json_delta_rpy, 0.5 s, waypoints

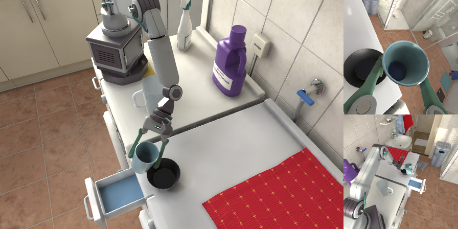R 337 -472 1023, -12 -78 -61, -94 -10 32, 66. Camera 546 -788 1687, -22 59 -78, 94 35 0

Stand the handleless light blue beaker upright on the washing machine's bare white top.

{"arm": {"position": {"x": 19.8, "y": 18.2, "z": 5.0}, "rotation": {"roll": 0.4, "pitch": -3.9, "yaw": 0.5}, "grip": 0.56}}
